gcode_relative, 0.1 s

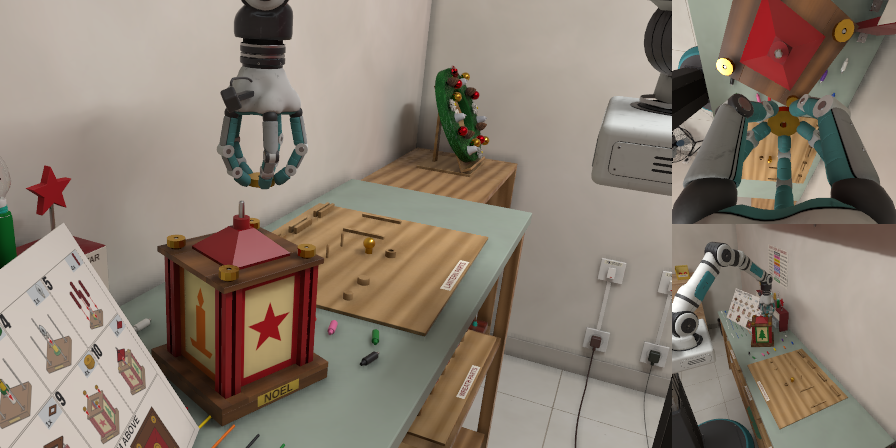R 592 321 277, 0 0 -100, 69 -73 0, 34, tips 0 -25 146, 23 -8 146, 15 20 146, -14 21 146, -24 -8 146. Base. Camera 155 1086 526, 36 -87 -34, -91 -40 6

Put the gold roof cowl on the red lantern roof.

G91 G1 X-4.1 Y21.2 Z6.4 A0.0 B0.0 C0.0 S19.1
M100 (ring) -0.9 -0.9 -0.2
